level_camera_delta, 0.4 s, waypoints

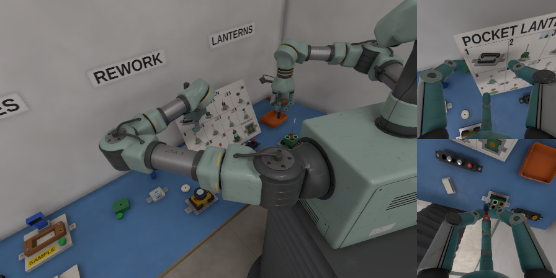R 263 499 794, -1 100 0, 91 0 41, 9, tips 0 -13 146, 11 6 146, -11 6 146. L -124 473 741, -29 74 60, 66 -30 69, 87, tips 0 52 147, 45 -25 147, -45 -26 147. Base. Camera 717, -6 63 78, 100 10 0

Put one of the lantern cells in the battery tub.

R576532520500512499491t500510495i487493492m512493493 L500500500500500500501t500500500i500500500m499500500 B500500500
